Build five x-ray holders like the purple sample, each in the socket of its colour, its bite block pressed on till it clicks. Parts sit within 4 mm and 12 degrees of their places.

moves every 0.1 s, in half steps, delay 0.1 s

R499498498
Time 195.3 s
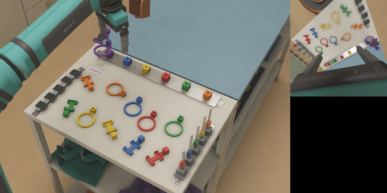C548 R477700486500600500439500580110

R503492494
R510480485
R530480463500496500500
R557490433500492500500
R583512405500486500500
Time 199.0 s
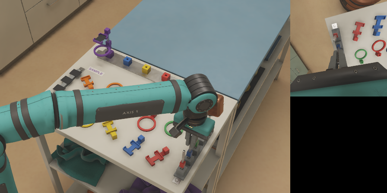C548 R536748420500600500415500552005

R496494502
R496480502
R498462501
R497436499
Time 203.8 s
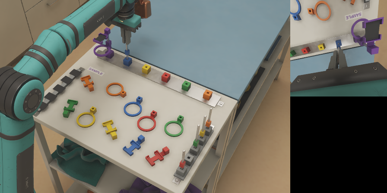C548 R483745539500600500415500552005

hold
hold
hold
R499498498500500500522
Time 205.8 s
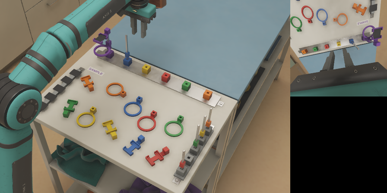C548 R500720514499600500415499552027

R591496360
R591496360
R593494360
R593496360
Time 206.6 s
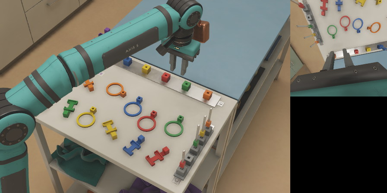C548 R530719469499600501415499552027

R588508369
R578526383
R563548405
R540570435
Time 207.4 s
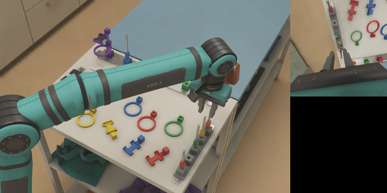C548 R549736440499600500415499552027

R498568501
R498546501
hold
hold
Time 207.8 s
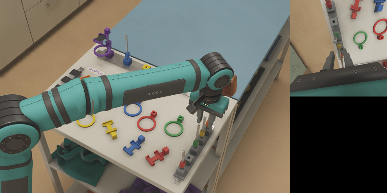C548 R549747440499600500415500552027

R497498499
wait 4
R495496503
hold
hold
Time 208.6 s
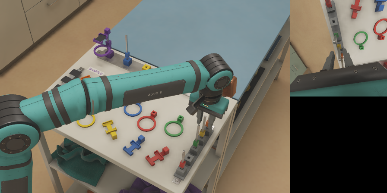C548 R549748440500600500415500552027

hold
hold
R496498500499500498473
hold
hold
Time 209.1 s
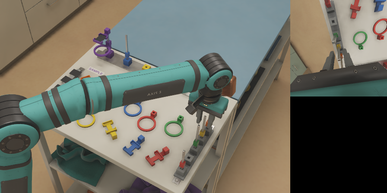C548 R549748440500600500415500552023

R497494499502500499500
R497478499
R497458499
R496432502
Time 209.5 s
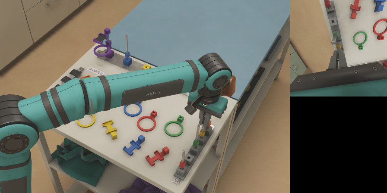C548 R549747440500600500415500552005

R494416506
R482422530
R465442562
R444470603
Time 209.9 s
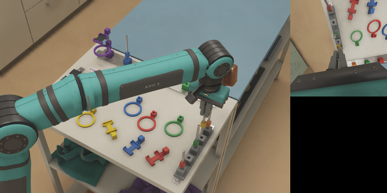C548 R548735441500600500415500552005

R429490629
R421502645
R418506648
R418508648
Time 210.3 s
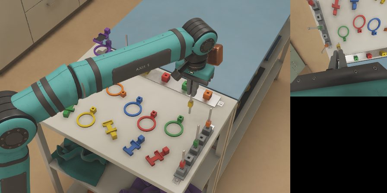C548 R537732462501600500415501552005

R418508648
R418508648
R418508648
R418510648
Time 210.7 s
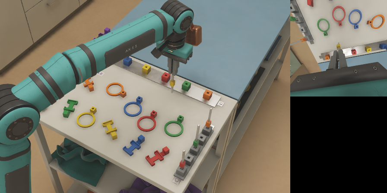C548 R523733487501600500415501552005

R420510647
R424510638
R431516625
R447518596
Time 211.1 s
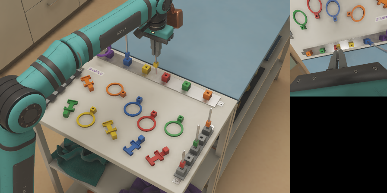C548 R509735513501600500415501552005

R464522565
R484514529
hold
hold
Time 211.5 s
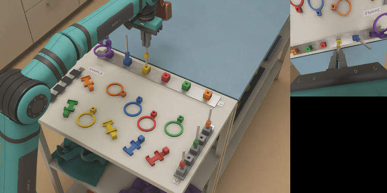C548 R502739527501600500415501552005

hold
R499498498
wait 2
R501496497
R502496495
hold
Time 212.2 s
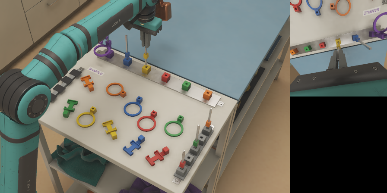C548 R502739527500600500415500552005

hold
hold
hold
R501504497
R501510497
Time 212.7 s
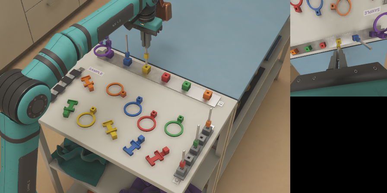C548 R502739527500600500415500552005

R501520497
R499528498
R498536496
R499540498
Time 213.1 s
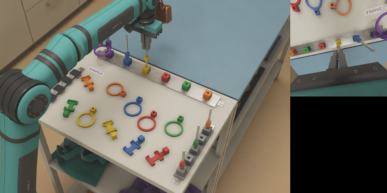C548 R502743527500600500415500552005

R498526496
hold
hold
R501498497
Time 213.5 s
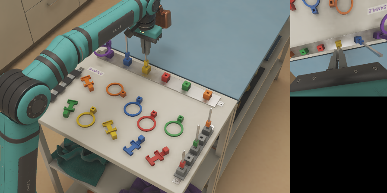C548 R502748527501600500415500552005

hold
R501498497498500501522
hold
hold
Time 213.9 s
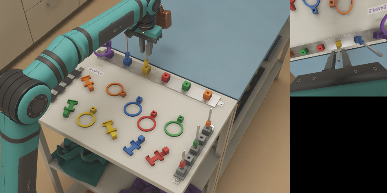C548 R502748527500600500415500552027

hold
R499494498
R499482498
R499462498
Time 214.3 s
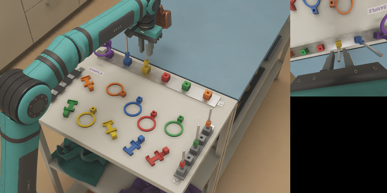C548 R502748527500600499415500552027

R500426496
R500400496
R502394490
R504410478
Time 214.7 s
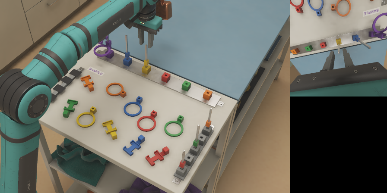C548 R502735527500600499415500552027

R513436443
R521456405
R530474370
R534486352
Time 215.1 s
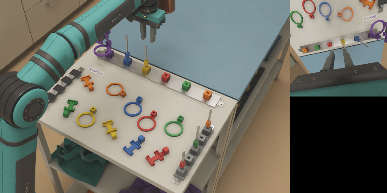C548 R505725517500600500415500552027

R536492347
R537496344
R537496344
R537496344
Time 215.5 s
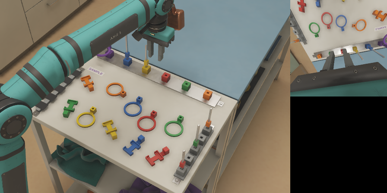C548 R512724487500600500415500552027

R537496344
R537496344
R536496342
R534496343
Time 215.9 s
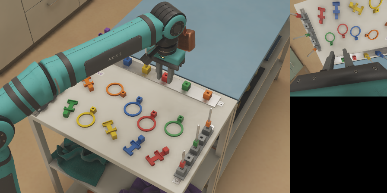C548 R518723463500600500415500552027

R535496345
R535496345
R536498347
R536504351
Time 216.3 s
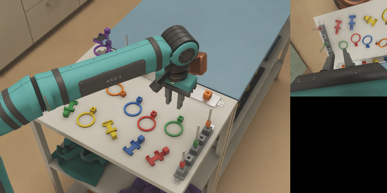C548 R524723436500600500415500552027

R531520368
R527540390
R517562425
R510576456
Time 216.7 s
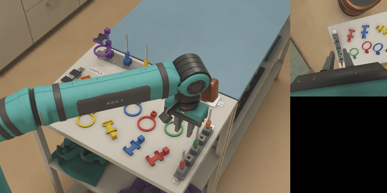C548 R530727414500600500415500552027

R503584480
R501584493
R497572499
R498554501
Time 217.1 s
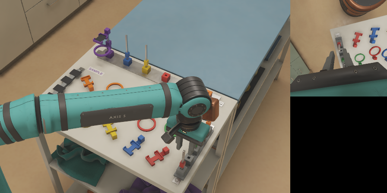C548 R531744410500600500415500552027

R498530501
hold
hold
R496498500
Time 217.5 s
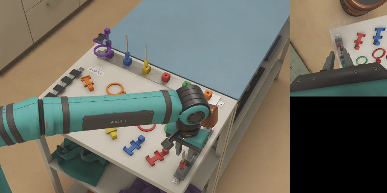C548 R531748410500600500415500552027

hold
R497498499502500499473
R497498499
R496496500
hold
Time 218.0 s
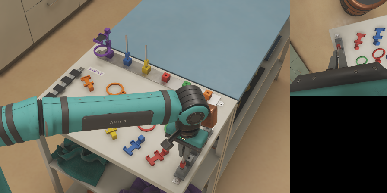C548 R530748410500600500415500552005

R497494499
R497482499
R497464499
R496442502
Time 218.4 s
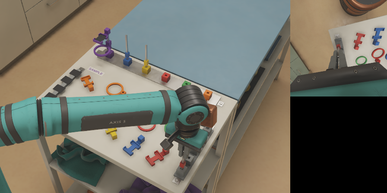C548 R530747410500600500415500552005

R497428511
R495434537
R493448572
R489472610
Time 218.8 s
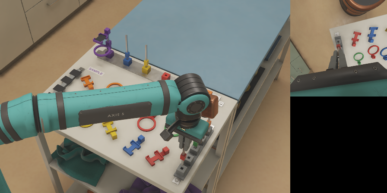C548 R530737412500600500415500552005

R488488638
R484498652
R484502656
R484502656
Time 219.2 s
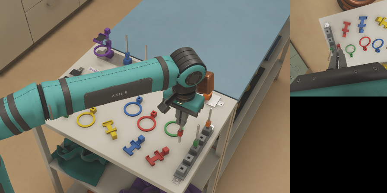C548 R529734433500600499415501552005

R485504658
R487504657
R485504658
R486504655
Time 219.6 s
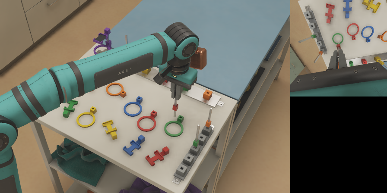C548 R526734461500600499415501552005

R486502655
R486504655
R485504653
R487508645
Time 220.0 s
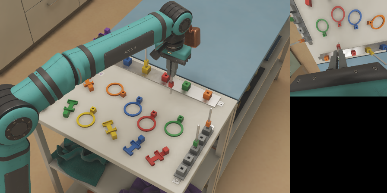C548 R524735488500600500415501552005

R488510629
R492516595
R494518560
R497512529
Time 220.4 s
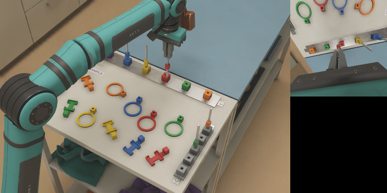C548 R522737511500600500415501552005

R498504510
hold
hold
hold
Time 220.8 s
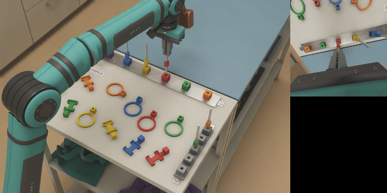C548 R521739515500600500415500552005

R498502496
R498506496
R498512496
R499516498
R499522498
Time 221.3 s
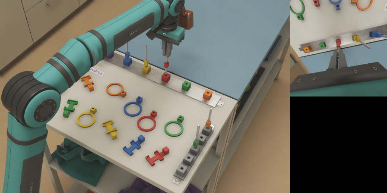C548 R521741515500600500415500552005

R499528498
R499530498
R501528497
R501518497
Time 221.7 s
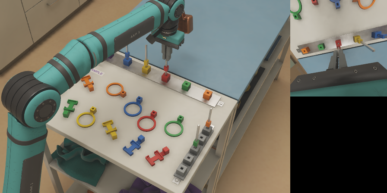C548 R521746515500600500415500552005

hold
hold
R498498496500500500522
hold
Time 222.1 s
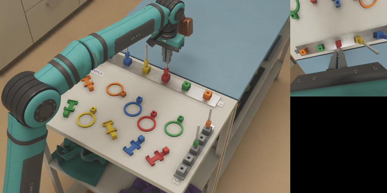C548 R521748515500600500415500552005

R499498498
hold
R499494498
R499482498
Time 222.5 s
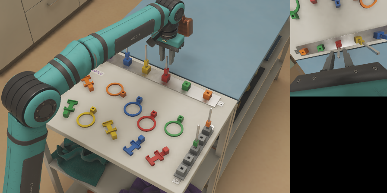C548 R521748515500600500415500552027

R499462498
R499436498
R502420495
R510420476
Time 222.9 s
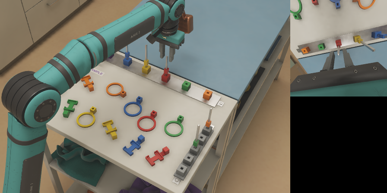C548 R521741515500600500415500552027

R525436453
R546458416
R562474387
R574486367
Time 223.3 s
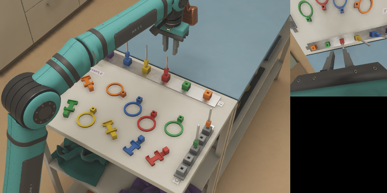C548 R525732509500600500415500552027

R577492361
R578496363
R576498362
R570498360
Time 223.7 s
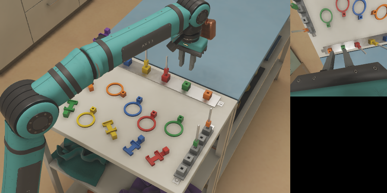C548 R538730486500600501415500552027

R561496356
R542496350
R518498347
R485500349
